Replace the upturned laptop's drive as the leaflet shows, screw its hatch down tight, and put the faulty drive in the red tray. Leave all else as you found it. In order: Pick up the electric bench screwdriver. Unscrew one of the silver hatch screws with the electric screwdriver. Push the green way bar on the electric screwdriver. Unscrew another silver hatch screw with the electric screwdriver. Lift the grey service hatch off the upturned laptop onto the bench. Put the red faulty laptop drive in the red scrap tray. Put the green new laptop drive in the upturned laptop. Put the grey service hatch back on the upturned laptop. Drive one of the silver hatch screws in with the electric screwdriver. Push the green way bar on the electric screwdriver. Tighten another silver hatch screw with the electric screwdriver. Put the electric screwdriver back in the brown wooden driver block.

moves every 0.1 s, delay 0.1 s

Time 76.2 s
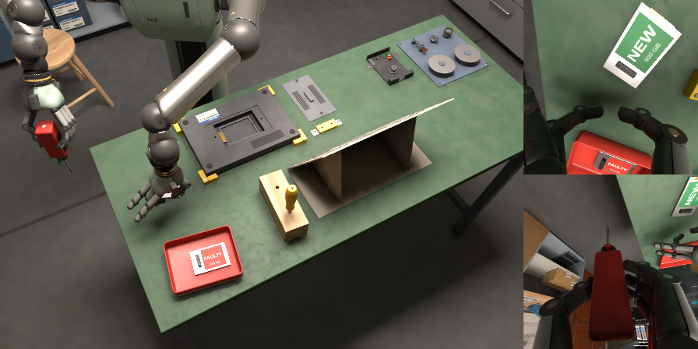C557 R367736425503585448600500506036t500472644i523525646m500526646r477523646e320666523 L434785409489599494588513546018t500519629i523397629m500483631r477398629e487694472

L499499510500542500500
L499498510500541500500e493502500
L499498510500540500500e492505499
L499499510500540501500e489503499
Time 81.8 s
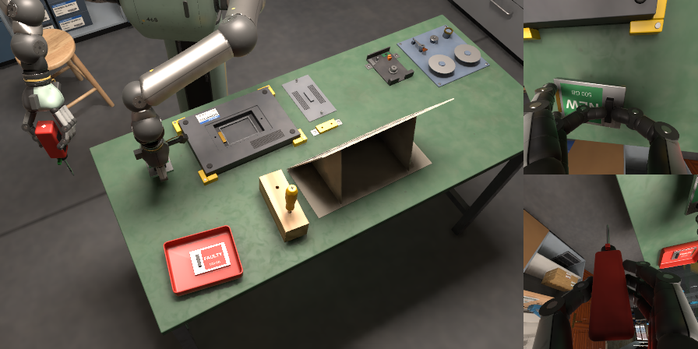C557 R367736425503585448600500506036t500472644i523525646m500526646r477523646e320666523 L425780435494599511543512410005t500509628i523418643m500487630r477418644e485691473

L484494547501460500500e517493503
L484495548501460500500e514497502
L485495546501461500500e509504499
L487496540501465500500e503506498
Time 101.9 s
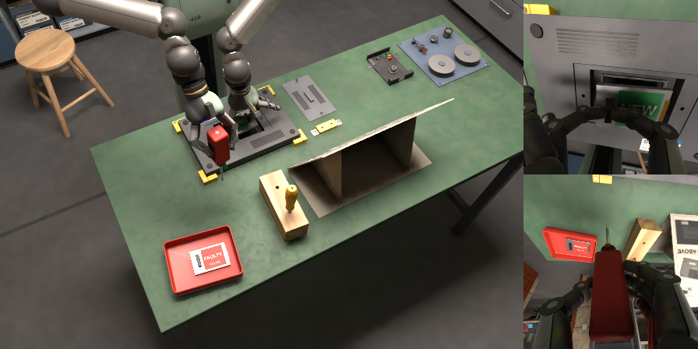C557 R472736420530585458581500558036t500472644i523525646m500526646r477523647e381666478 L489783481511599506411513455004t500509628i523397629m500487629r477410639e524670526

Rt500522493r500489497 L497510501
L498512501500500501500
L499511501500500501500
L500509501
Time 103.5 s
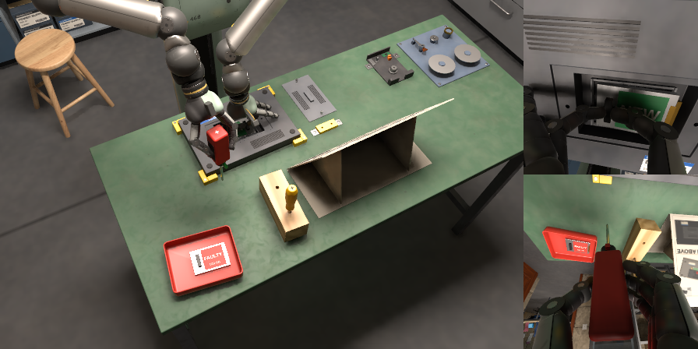C557 R472736420530585458581500558036t500472644i523525646m500526646r477523647e381666478 L488793481510599506411511455005t500509628i523397629m500486630r477400631e523676522

Lr500496496
Lr500496496
hold
L502503502r500496496
L502500502r500496496
L503498503
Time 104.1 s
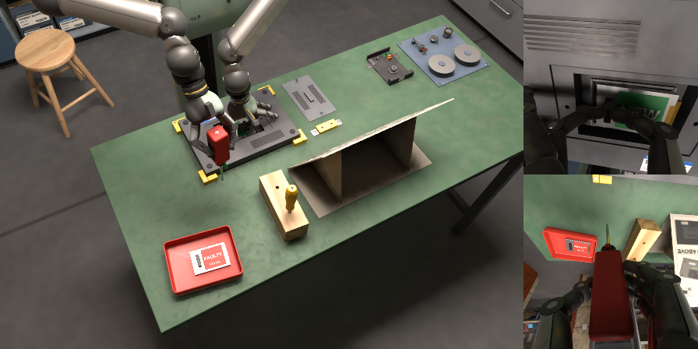C557 R472736420530585458581500558036t500472644i523525646m500526646r477523647e381666478 L488793481509599505411511455005t500509628i523397629m500486630r477397629e524676522

L504499503
L504500502
L502502502
L501504502
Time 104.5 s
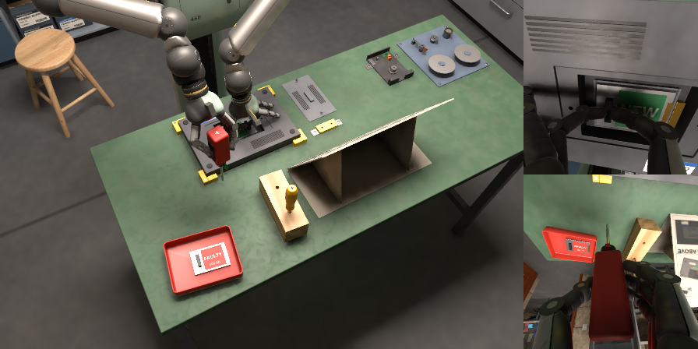C557 R473736420530585458581500558036t500472644i523525646m500526646r477523647e381666478 L489793481509599505411511455004t500509628i523397629m500487630r477396628e525676522

hold
hold
hold
hold
Lt500491494m500515492r500499499
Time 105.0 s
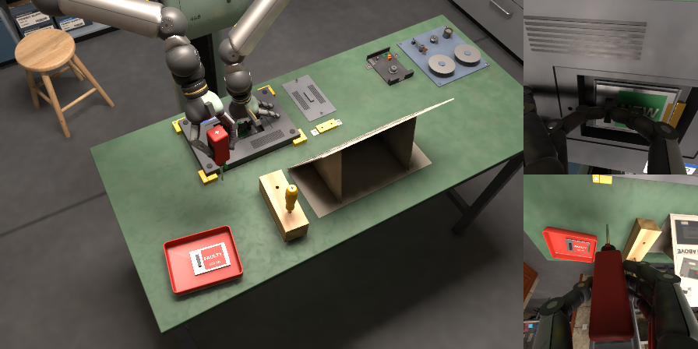C557 R472736420530585458581500558036t500472644i523525646m500526646r477523647e381666478 L489793481510599505411511455005t500509628i523397628m500486629r477396628e525676522

Lt500497498m500506498
Lt500501500m500501500r500499500
Lm500499500
Lt500501500
L501502502t500502500m500499500
Lt500504501m500497500
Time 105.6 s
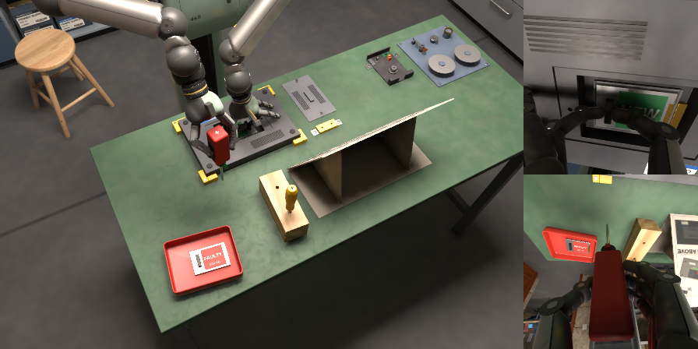C557 R472736420530585458581500558036t500472644i523525646m500526646r477523647e381666478 L489794481510599505411511455007t500509627i523396628m500485630r477396627e525676522

Lt500510502i500501501m500494501r500500501
Lt500513503m500493501r500502502
Lt500514504i500502502m500492502r500501502
Lt500512504m500493502
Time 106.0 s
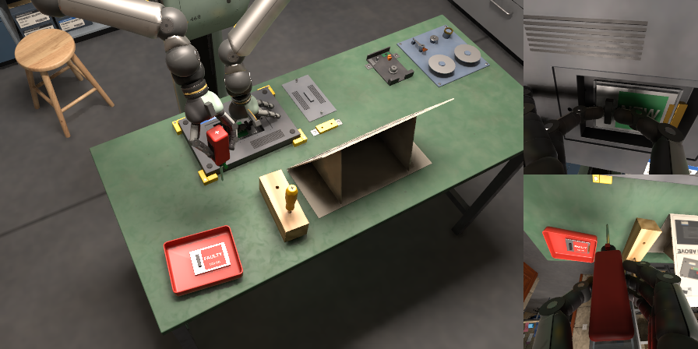C557 R472736420530585458581500558036t500472644i523525646m500526646r477523647e381666478 L489794481510599505411511455014t500514626i523396628m500483629r477396628e524676522

Lt500511504m500494502
Lm500497501
hold
Lt500507505
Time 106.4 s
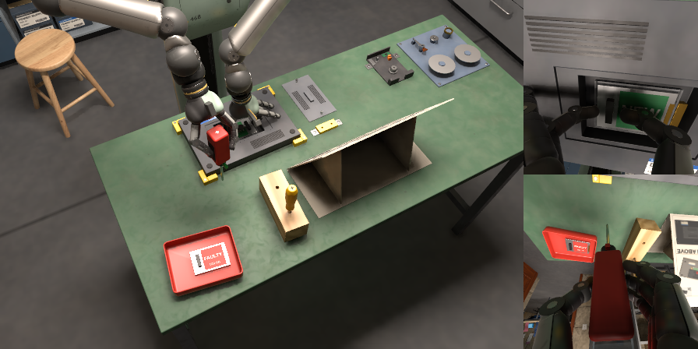C557 R472736420530585458581500558036t500472644i523525646m500526646r477523647e381666478 L489793481510599505411511455027t500522627i523397629m500477631r477397628e525676522

Lt500506505m500499501
Lt500505505m500500501
hold
Lt500504505i500501501m500501500
hold
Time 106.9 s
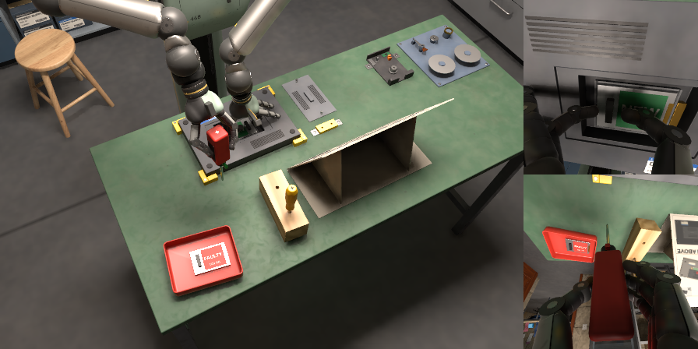C557 R472736420530585458581500558036t500472644i523525646m500526646r477523647e381666478 L489793481509599505411510455027t500522628i523397629m500477631r477397629e525676522

Lt500503505m500502500
Lm500503499
Lt500503504m500503499
Lt500503504m500503499
hold
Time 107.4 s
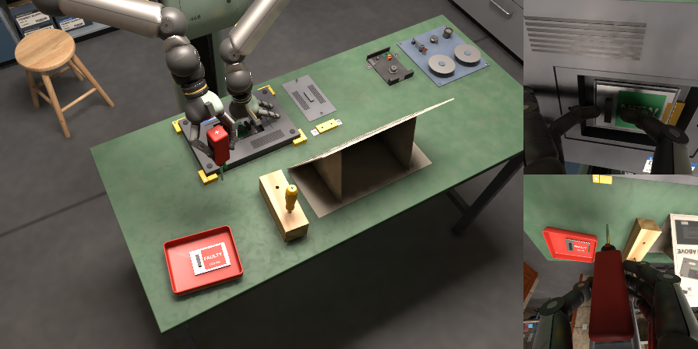C557 R472736420530585458581500558036t500472644i523525646m500526646r477523647e381666478 L489793481509599505411510455023t500521629i523397629m500480630r477397629e525676522

L501501502t500502501m500502499r500501501
L502494502i500501500m500499500
L502484503i500500499
L503472504i500499499
L511469510t500499499
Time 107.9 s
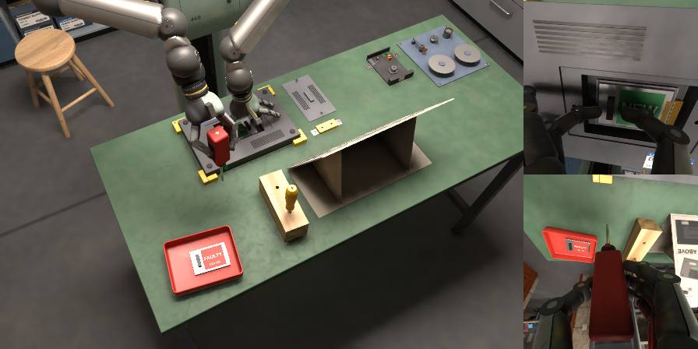C557 R473736419530585458581500558036t500472644i523525646m500526646r477523647e381666478 L490790481509599505411511455024t500523630i523399630m500480630r477398629e526674524

L526477519499500501500
L538487527499500503500
L544493530499500503500e541490530
L546496531499500502500e539491532
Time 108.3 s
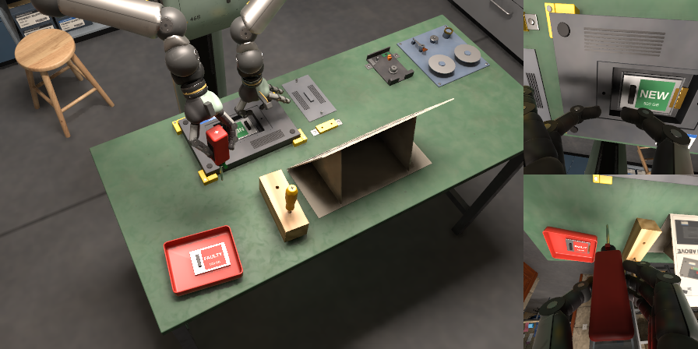C557 R472736420530585458581500558036t500472644i523525646m500526646r477523647e381666478 L499780488508600504411509455024t500522629i523397629m500480630r477398629e537666533

L544497532499500502500e544499533
L544497532499499502500e550509536
L544498532499499502500e553519538
L545498531499500502500e554527542
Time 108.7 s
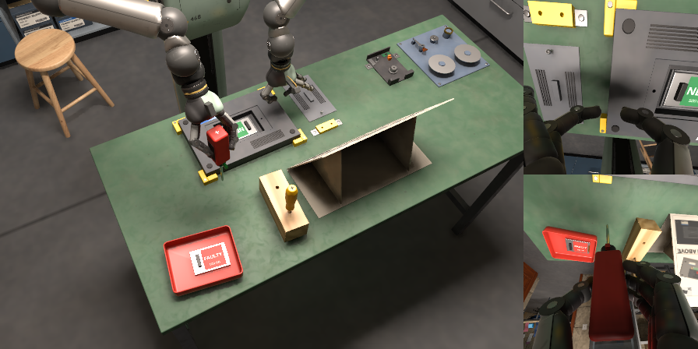C557 R472736420530585458581500558036t500472644i523525646m500526646r477523647e381666478 L519779501504600502411504455024t500522629i523397629m500480630r477398629e557665549

L546498531499500502500e549529546
L541504528499500501500e539529542
L529515522499499501500
L518521514
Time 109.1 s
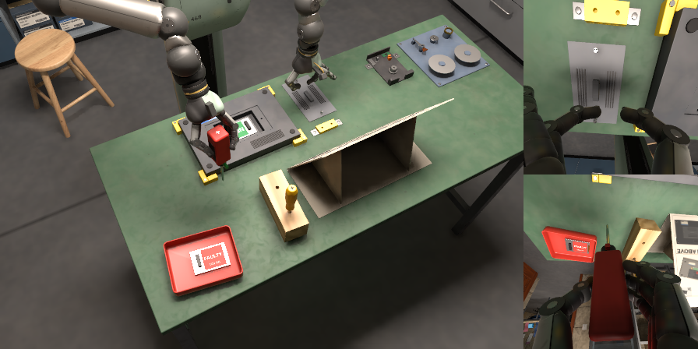C557 R473736420530585458581500558036t500472644i523525646m500526646r477523647e381666478 L539780515500600500411500454024t500522629i523397629m500480630r477398629e580680571

L508519506
L501513501e504512493
L499505500
hold
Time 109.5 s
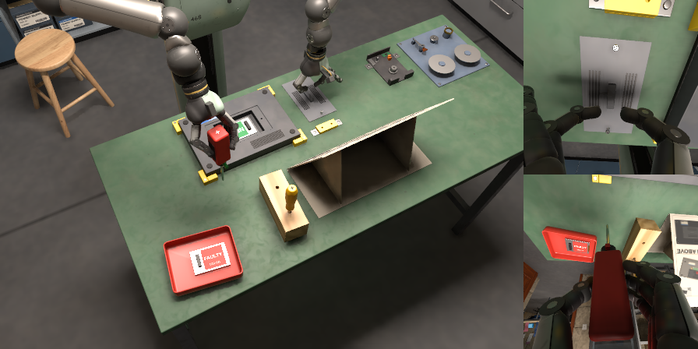C557 R473736420530585458581500558036t500472644i523525646m500526646r477523647e381666478 L543788517500600500411500454024t500522629i523397629m500480630r477398629e583684571

hold
hold
hold
hold
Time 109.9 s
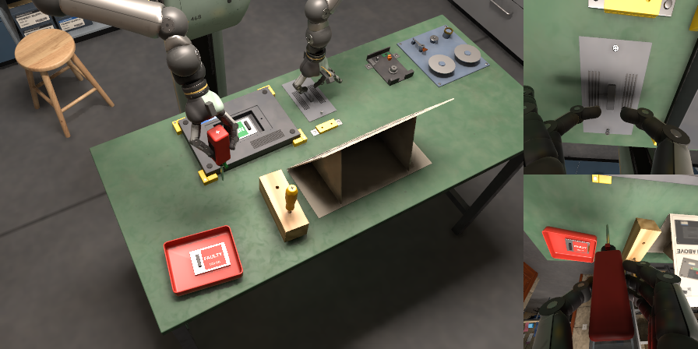C557 R473736420530585458581500558036t500472644i523525646m500526646r477523647e381666478 L543788517500600500411500454024t500522629i523397629m500480630r477398629e583685571

hold
hold
L499500501
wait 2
L499499501
hold
L499500501
L499506502
L499514502
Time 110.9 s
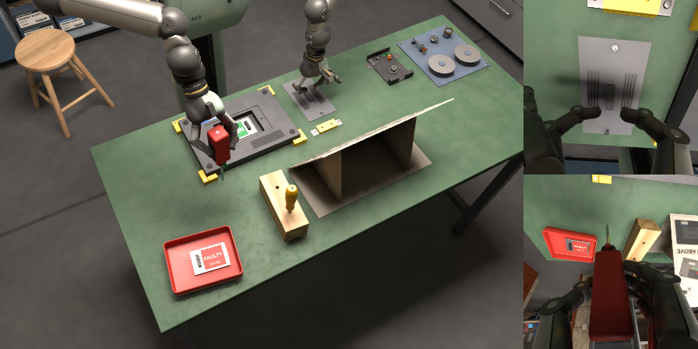C557 R473736420530585458581500558036t500472644i523525646m500526646r477523647e381666478 L543788517500600500411500454024t500522629i523397629m500480630r477398629e583685571

L499520502e504516492
L499521502e506522492
L499517502e505518494
L499510501
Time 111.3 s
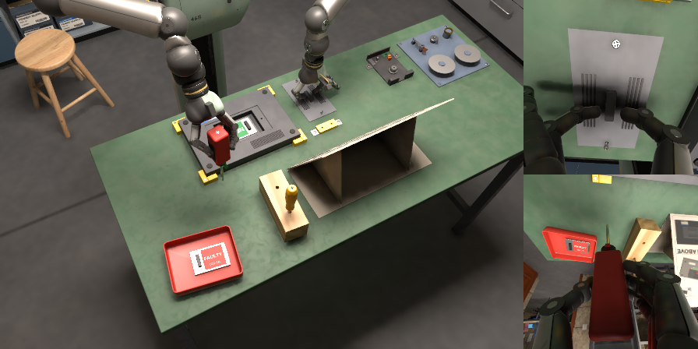C557 R473736420530585458581500558036t500472644i523525646m500526646r477523647e381666478 L542797518500600500411500454024t500522629i523397629m500480630r477398629e584691568

L500504501
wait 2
L499500501
Lt500499500m500501500
Lt500496500m500504500
hold
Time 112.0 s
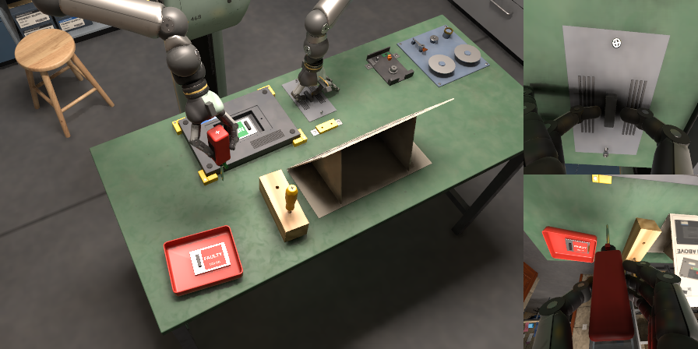C557 R473736420530585458581500558036t500472644i523525646m500526646r477523647e381666478 L542799518500600500411500454024t500522629i523397629m500480630r477398629e585693567

Lt500496500m500504500
Lt500497500m500504500
L500500501t500497501m500504501
Lm500504501
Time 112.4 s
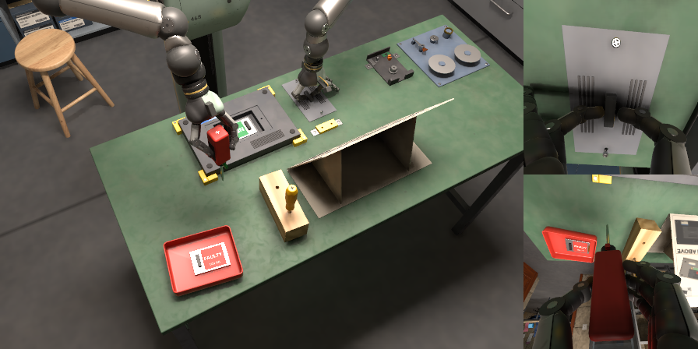C557 R473736420530585458581500558036t500472644i523525646m500526646r477523647e381666478 L542799518500600500411500454016t500518629i523397629m500484630r477398629e585693567

Lt500497500m500499500
Lt500496500
Lt500496500m500498500
Lt500500499i500501501m500505498
Lt500496497i500505504m500514494r500504503
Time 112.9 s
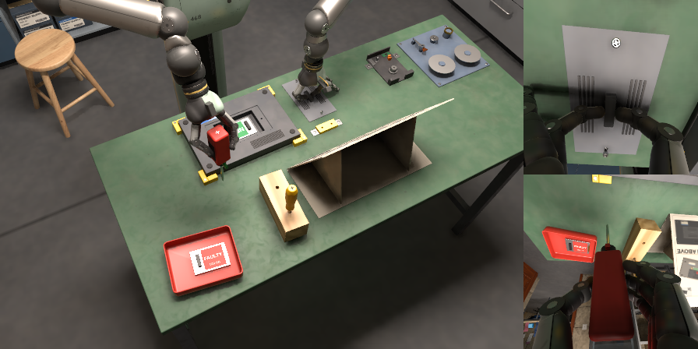C557 R473736420530585458581500558036t500472644i523525646m500526646r477523647e381666478 L542799517500600500411500454012t500514629i523397629m500484630r477398629e585693567

Lt500491493i500506505m500521488r500506505
Lt500489493i500506505m500520488r500506505
Lt500488493i500506505m500520488r500506505
L499498501i500506505r500506505
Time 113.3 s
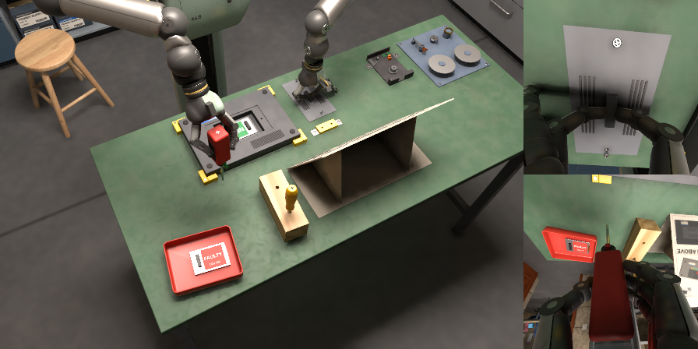C557 R473736420530585458581500558036t500472644i523525646m500526646r477523647e381666478 L542799518500600500411500454009t500514628i523402633m500488629r477402633e585693567

L499495501i500506505r500506505
L499489501i500507505m500520487r500507505
L500482501i500507505
L498474500
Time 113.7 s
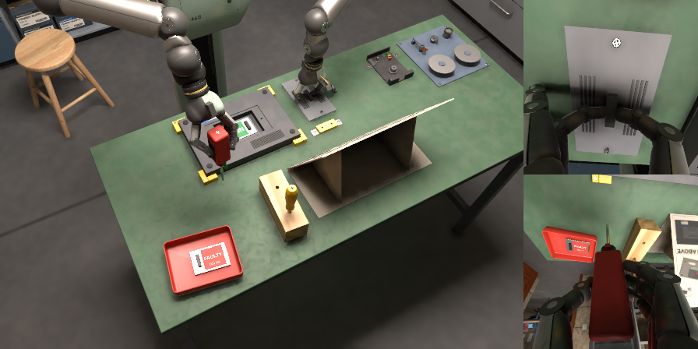C557 R473736420530585458581500558036t500472644i523525646m500526646r477523647e381666478 L542797518500600500411500454008t500514628i523408638m500488630r477408638e585692568

L495467498500497500500i500504502r500503502
L484467490500488500500i500501501r500504502
L472472482500479500500
L463476476501472500500i500502501e477482465
